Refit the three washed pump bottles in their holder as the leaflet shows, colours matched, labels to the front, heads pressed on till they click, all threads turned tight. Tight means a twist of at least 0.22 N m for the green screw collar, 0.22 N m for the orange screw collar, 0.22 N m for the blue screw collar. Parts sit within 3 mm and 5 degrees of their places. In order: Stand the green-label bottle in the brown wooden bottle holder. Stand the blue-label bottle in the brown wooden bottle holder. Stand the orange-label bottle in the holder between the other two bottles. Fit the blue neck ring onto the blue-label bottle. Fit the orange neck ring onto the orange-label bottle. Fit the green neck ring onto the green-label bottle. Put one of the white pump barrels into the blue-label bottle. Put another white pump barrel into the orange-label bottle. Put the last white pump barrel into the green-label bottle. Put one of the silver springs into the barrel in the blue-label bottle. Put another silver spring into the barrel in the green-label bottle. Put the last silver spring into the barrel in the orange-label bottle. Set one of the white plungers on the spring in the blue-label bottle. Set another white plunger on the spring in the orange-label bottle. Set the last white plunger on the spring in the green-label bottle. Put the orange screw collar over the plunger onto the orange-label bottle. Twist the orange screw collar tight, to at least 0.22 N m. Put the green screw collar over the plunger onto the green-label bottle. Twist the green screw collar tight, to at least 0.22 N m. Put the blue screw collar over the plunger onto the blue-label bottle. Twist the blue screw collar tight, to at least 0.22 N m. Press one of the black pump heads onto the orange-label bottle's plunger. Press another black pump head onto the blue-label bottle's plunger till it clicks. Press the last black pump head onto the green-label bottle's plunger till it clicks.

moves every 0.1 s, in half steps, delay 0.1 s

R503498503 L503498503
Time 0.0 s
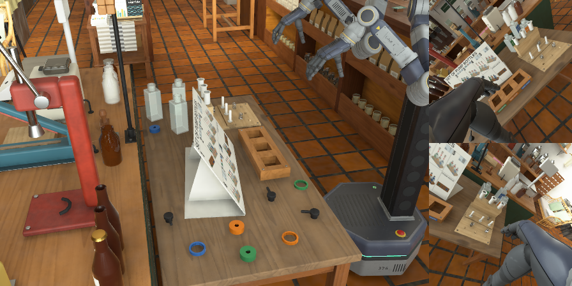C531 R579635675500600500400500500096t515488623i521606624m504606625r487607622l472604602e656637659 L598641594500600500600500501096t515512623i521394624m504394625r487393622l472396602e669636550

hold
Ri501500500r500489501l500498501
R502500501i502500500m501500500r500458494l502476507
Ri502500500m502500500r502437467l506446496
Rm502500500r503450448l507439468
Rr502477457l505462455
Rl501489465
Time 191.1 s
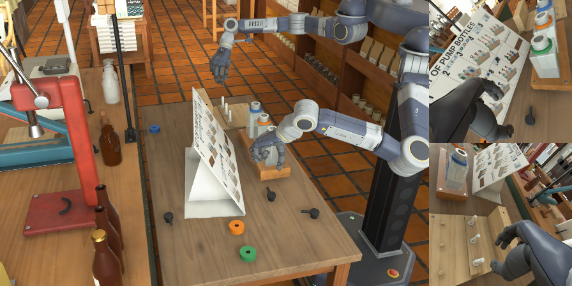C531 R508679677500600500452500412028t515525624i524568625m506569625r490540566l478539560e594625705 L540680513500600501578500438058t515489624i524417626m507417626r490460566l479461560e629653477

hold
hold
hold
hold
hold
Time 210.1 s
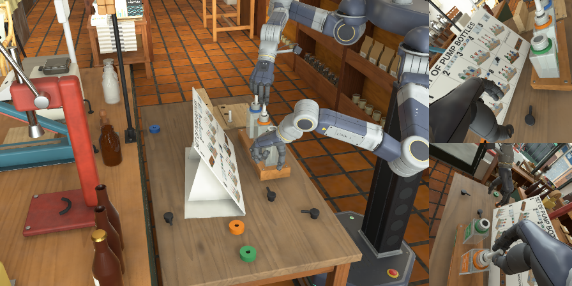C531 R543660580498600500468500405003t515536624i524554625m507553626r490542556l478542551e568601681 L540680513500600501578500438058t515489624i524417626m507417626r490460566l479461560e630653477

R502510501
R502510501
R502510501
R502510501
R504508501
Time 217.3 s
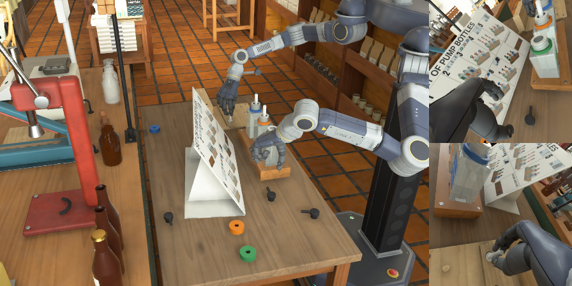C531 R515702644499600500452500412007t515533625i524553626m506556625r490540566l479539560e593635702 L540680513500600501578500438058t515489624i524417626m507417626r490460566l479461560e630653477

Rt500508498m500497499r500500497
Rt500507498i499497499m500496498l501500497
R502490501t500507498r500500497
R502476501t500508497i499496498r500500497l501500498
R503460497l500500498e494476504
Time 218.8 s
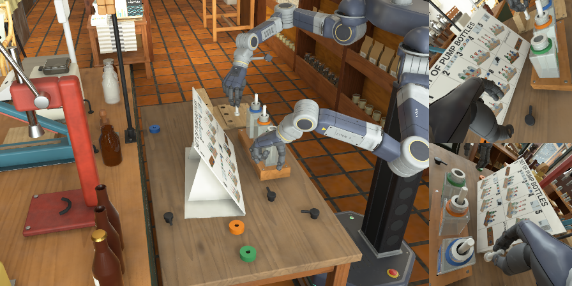C531 R521672604499600501453501412004t515536624i523554625m506556625r490541557l478541552e576613693 L540680513500600501578500438058t515489624i524417626m507417626r490460566l479461560e630653477

R548450390e455450435
R556452393e461450431
R561450395e465454426
R563452402e471460428
R564454410e478458426
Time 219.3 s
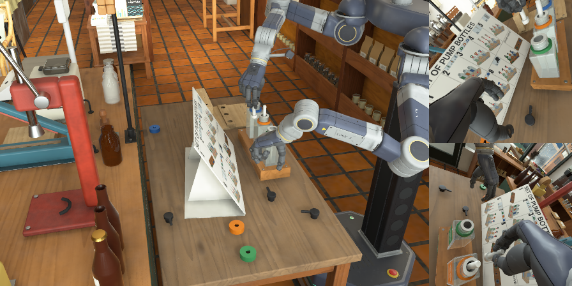C531 R536659573499600501453500412004t515536624i523554625m506556625r490543556l478542551e565599675 L540680513500600501578500438058t515489624i524417626m507417626r490460566l479461560e630653477

R559466425
R548482443
R533504463
R519526481
R511530493e494508487
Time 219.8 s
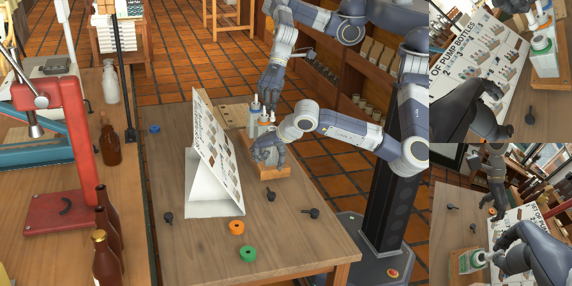C531 R548655557499600501452501412004t515536624i523554625m506556625r490543556l478542551e561592658 L540680512500600501578500438058t515489624i524417626m507417626r490460566l479461560e630653477

R504516499t500507498i500497499m499494497
hold
hold
hold
hold
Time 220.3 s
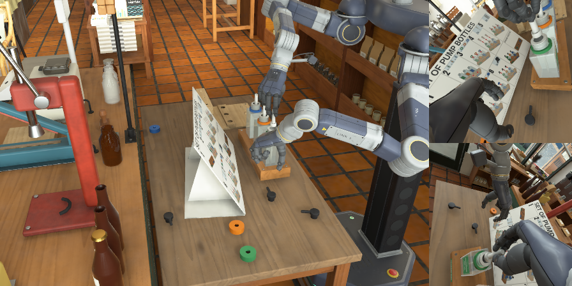C531 R549658556499600501452500412003t515536624i524553625m506555625r490543556l478542551e560593657 L540680512500600501578500438058t515489624i524417626m507417626r490460566l479461560e630653477

hold
R501500504
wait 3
R503500503499500502500
R506500502498500506500
R506502502498500506500
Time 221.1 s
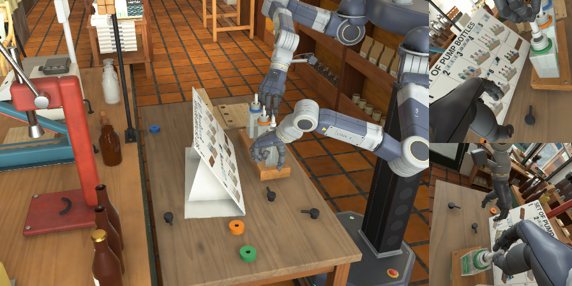C531 R549658556498600500452499412003t515536624i524553625m506555625r490543556l478542551e560593657 L540680512500600501578500438058t515489624i524417626m507417626r490460566l479461560e630653477

R503504503
R503506503
R501508503
R502508501
R502508501
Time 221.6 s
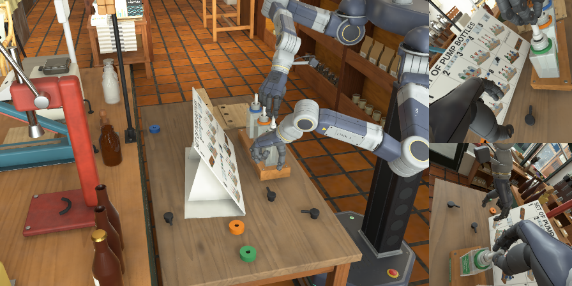C531 R549660556497600500452498412003t515536624i524553625m506555625r490543556l478542551e560593657 L540680513500600501578500438058t515489624i524417626m507417626r490460566l479461560e630653477

R501510503
R503510503
R503510503
R502510501
R502510501
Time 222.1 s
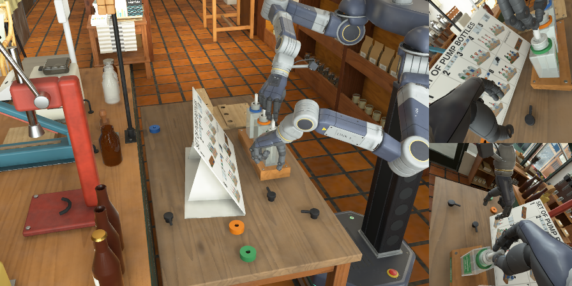C531 R549663556497600500453498412003t515536624i524553625m506555625r490543556l478542551e559595657 L540680513500600501578500438058t515489624i524417626m507417626r490460566l479461560e630653477

R501508503
R501508503
R501510503
R504508501e499498496
Re501494498
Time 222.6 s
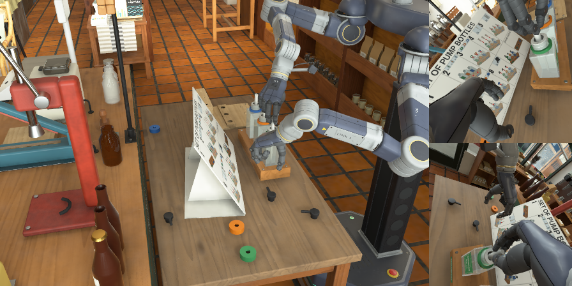C531 R549666556497600500452498412003t515536624i524553625m506555625r490543556l478542551e559597657 L540680513500600501578500438058t515489624i524417626m507417626r490460566l479461560e630653477

hold
hold
R501498503
Rt500504499i500499500m500497499 L501504492500494500500t500502500i500498500m500498500
R501500503t499500500i500499500m500499500 L501512473500482500500
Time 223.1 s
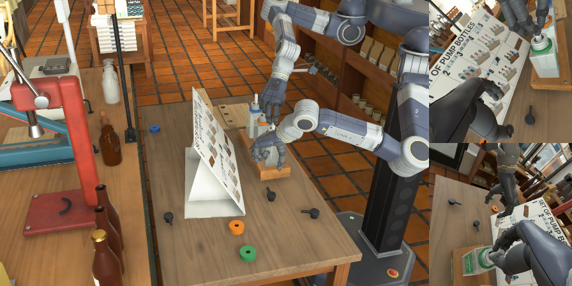C531 R549666556497600500453498412003t515536624i524553625m506555625r490543556l478542551e559596656 L540680512500600501579500438058t515489624i524417626m507417626r490460566l479461560e630653477

Rt500498500i500502500m500502500 L499522451500470500500
R502500501t500497500i500503500m500503500 L493528432500458500500
Rt500497500i500505500m500504500 L484536422498448499500
R502498501t500493500i500510500m500509500r500499502l500499501 L472540424497444501500e506510506
R501484503t500495500i500509500r500497503l501497503 L457542431497442501500e488506509
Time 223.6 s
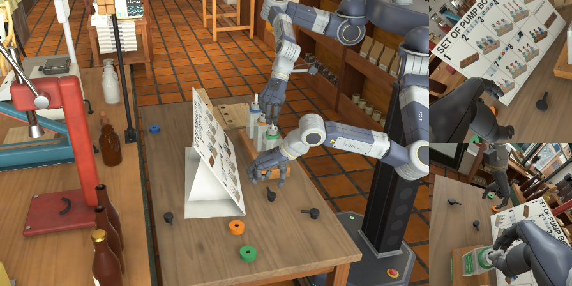C531 R549666556497600500452498412011t515532624i524557625m506559625r490543556l478542551e559596656 L537688495500600501596500471061t515491624i524415626m507415626r490460566l479461560e635657478

R503464503r500498506l500499504 L443544439500440500500e466502513
R499452508499502502500m501502500r500499504l500499503 L434542453499442502500e447498517
R496450516500508500500i500501500l501499505 L429536466497446501500e436492519
R488462532500512500500r500500502 L433528478497456501500
R478482554500512500500l501500504 L447520487497466501500
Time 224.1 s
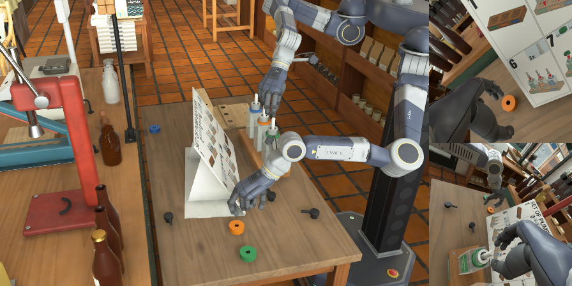C531 R548656558496600500449498414023t515528624i524565625m506566625r490540562l479539557e561591658 L520700481500600501597499524061t515491624i524415626m507415626r490460566l479461560e625657482

R470498578501514498500r500500502l500500502e518518568 L466510494497478501500
R463504597499518497500r500500502e525532583
R457506608498520499500r500500502e532546588 L499498504
R456506612500522500500r500500502e539548586
R455506613501522498500e548532579
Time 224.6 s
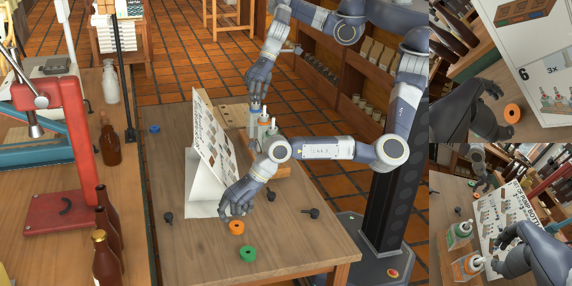C531 R538656582497600499436498424023t515528624i524566625m507566625r490540565l479539559e568596678 L514702479500600500593500537061t515491624i524415626m507415626r490460566l479461560e617655485

R453506613501522498500e553516570
R453506613501522498500e553514559
R453506613501520498500e552512551 L502498501
R453506613500520500500e550514544
R453506613500522500500e548514538
